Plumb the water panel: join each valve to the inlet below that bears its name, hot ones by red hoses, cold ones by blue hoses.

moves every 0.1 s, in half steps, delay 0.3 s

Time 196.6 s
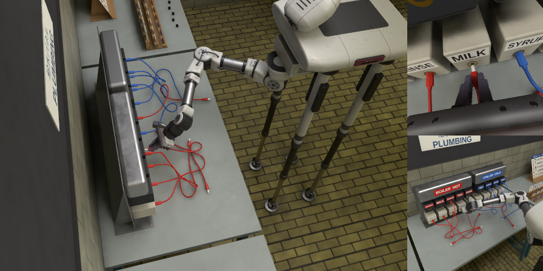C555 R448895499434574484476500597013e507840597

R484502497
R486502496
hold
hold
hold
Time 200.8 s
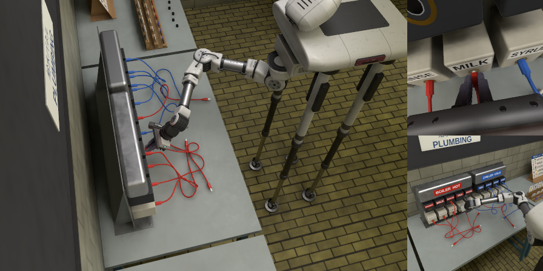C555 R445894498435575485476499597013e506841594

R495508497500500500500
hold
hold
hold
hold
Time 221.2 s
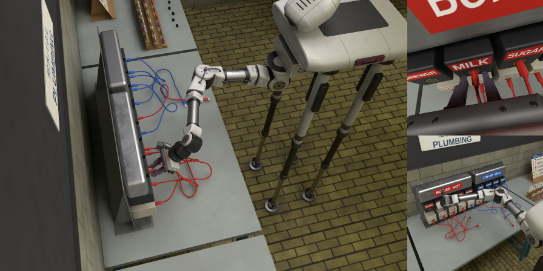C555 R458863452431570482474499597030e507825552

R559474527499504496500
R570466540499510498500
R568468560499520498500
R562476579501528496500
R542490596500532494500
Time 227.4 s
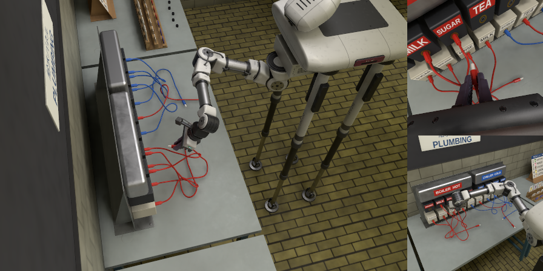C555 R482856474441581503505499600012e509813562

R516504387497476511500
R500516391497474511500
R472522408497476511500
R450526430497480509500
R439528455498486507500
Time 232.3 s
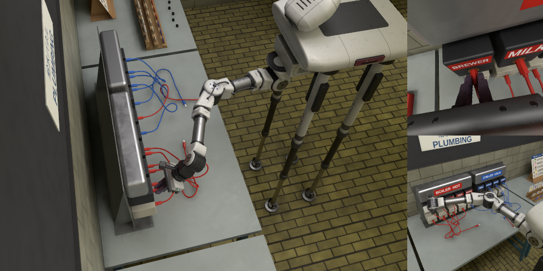C555 R464864430435575484476499597012e516823529

hold
hold
hold
R500500500500500500518
hold
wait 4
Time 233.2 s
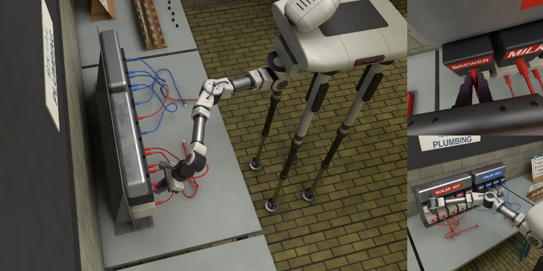C555 R464864430435574484475499597029e516823529

R502500499
R519494506
R540484514499502498500
R557474532499510498500
R564472548499522498500
R561480564499530498500
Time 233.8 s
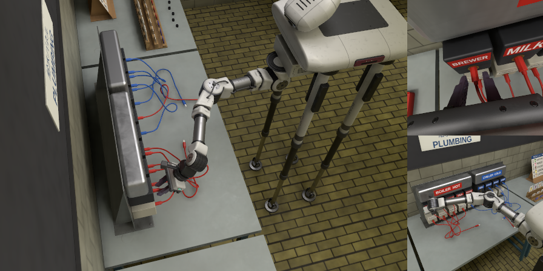C555 R468863431435575484476500597030e515822531

R552488574499536498500
R540498584499540498500
R536504591501540497500
R531512599501540497500
R524516606499540498500
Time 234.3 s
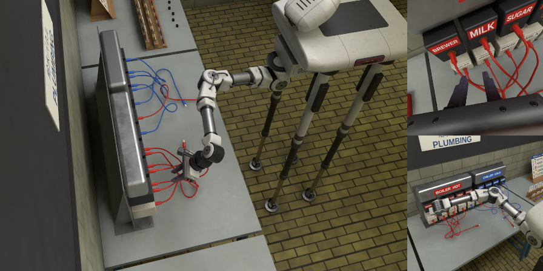C555 R483858450434575503505501600030e514816538

R519522609499542498500e486492553
R517528610501542497500e492478553
R515532611501540497500e493482555
R511534610499540498500e498474558
R510540606499540498500e497482556
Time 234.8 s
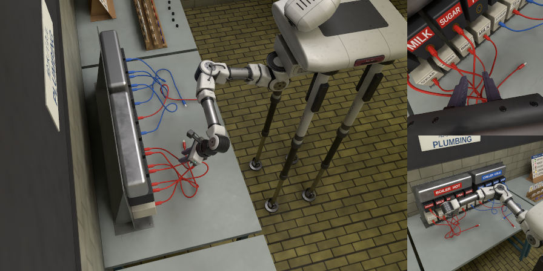C555 R488863475439576523536501593030e510813551

R507540599499542498500e494498551
R506546589501540497500e491510543
R503550579501540497500e498498532
R501554567499540498500e499498523
R499556555499540498500
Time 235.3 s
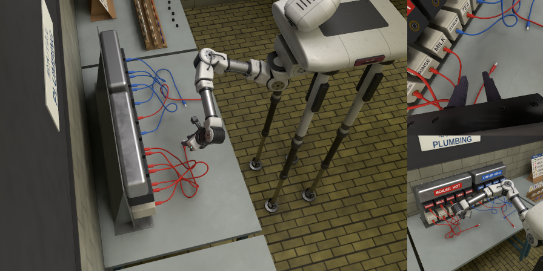C555 R491874503453576544568500573030e509811564

R498564539499536498500
R496570527499532498500e493520492
R496570514500520500500e497512484
R497562505
R500554500500502500500
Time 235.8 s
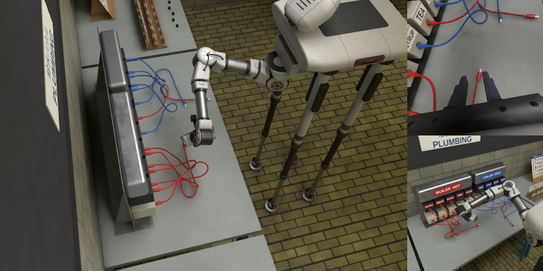C555 R490888514469577556587500550030e507814567

R500542500
R500524500
hold
hold
R494516506498502501500
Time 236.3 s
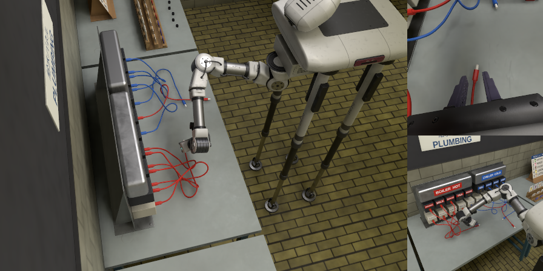C555 R490900514471577557589500546030e506819564

R485532513
R484540516500504500500
R489536512
R496530506
R499524503
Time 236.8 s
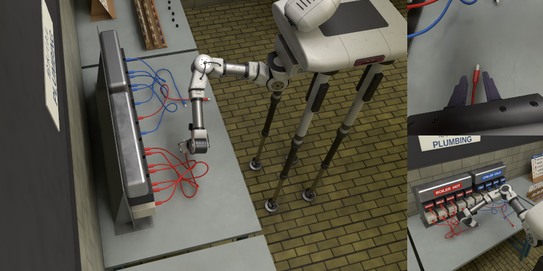C555 R488906517471577557590500544030e506822565

hold
R500504500
hold
hold
R500500500500500500470
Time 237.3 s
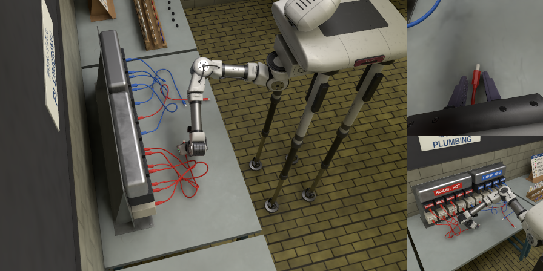C555 R487911517472577557590500544030e505825565

hold
hold
hold
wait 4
R500486500
R500462500
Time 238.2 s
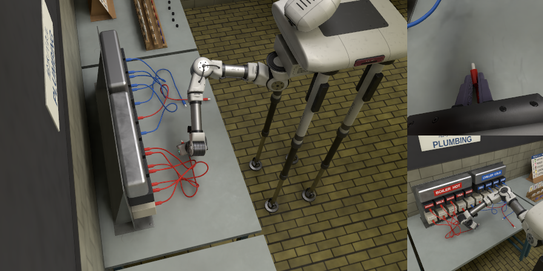C555 R487911517472577557590500544012e505825565

R500432500
R500408500
R496402501500496500500
R492410503502486499500
R487428504502474499500
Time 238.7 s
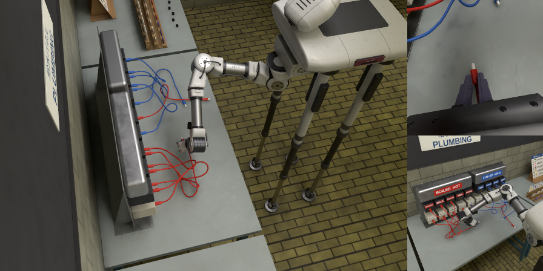C555 R487898517471577557590501544012e507818567

R478444505502460499500
R468452506503448501500e516464549
R456452508503440501500e511486570
R447450511503434501500e507510590
R439450512501432502500e510520602
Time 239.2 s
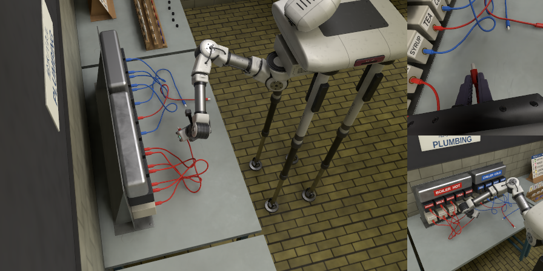C555 R483880518457576548574500567012e511805576

R434454511501432502500e512534608
R432456510501432504500e513548603
R431464508501434504500e517552596
R432472504501436504500e522538581
R437480500501442502500e523526562
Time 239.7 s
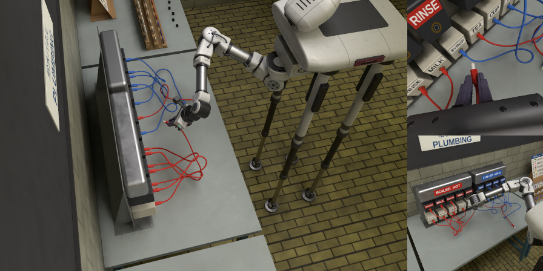C555 R465867521435575512518500598012e514811601

R444486495501450502500e517522545
R453496492501464502500e506522525
R461500492501480502500
R473502494500492500500
hold
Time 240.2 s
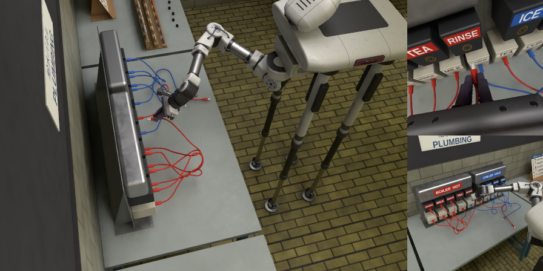C555 R452863520435574485477500597012e518819615

R497500499
hold
hold
R491500497501498502500
R483498493
R480498492
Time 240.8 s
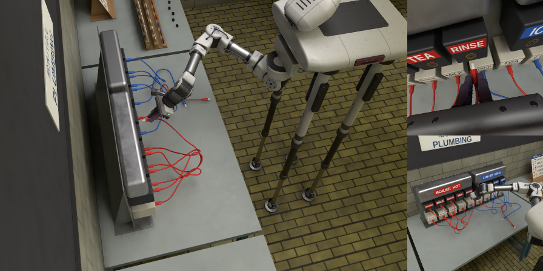C555 R448863519435574482474500596012e517820615

R483500493
R486502496
R487502498
R484502497
R482502496
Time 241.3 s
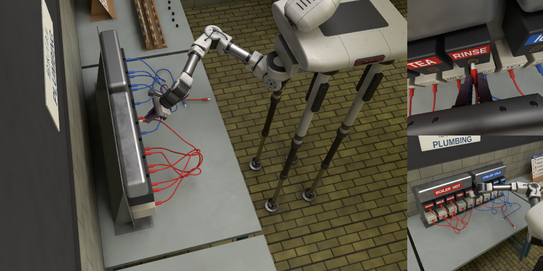C555 R444863518435574482473500596012e516821612

R486502496
hold
hold
hold
hold
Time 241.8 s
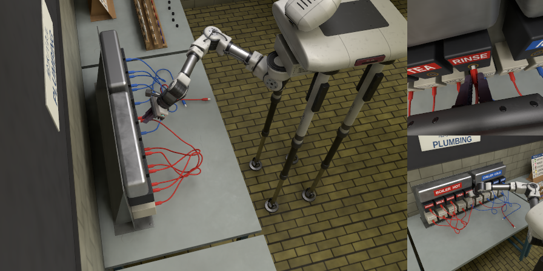C555 R442863517435574482473499596012e515821611

R488502496
R484502495
R479502494
R477504493
R472504492
R468504492
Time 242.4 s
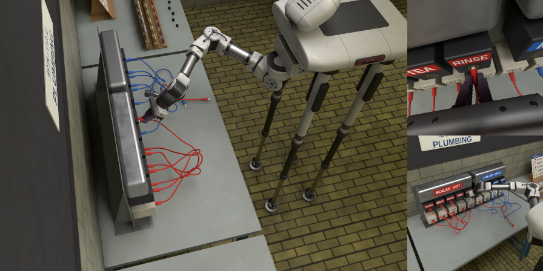C555 R442863517436575483473499596012e515821610

R465504490
R461504490
R461504490
R459504490
R454504488
